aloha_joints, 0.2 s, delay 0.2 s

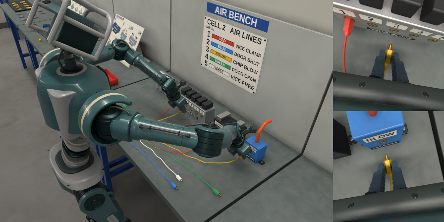R joints 92 56 -122 85 -109 37 -135, 578 -377 59, 47 -2 -88, -4 -100 1, 14. L joints 89 13 -117 80 63 -55 82, 581 44 62, 47 -1 -88, 0 -100 1, 14. Torso joints 480. Base. Camera -229 -903 943, 48 65 -58, 81 -59 0
[1.558, 0.226, -2.047, 1.390, 1.107, -0.954, 1.435, 0.13, 1.603, 0.971, -2.124, 1.478, -1.899, 0.654, -2.352, 0.13, 0.480, 0.000, 0.000, 0.000]

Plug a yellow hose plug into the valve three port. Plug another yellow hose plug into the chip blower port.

[1.536, 0.216, -2.046, 1.342, 1.109, -0.926, 1.393, 0.00, 1.593, 0.963, -2.122, 1.459, -1.880, 0.640, -2.386, 0.00, 0.480, 0.000, 0.000, 0.000]
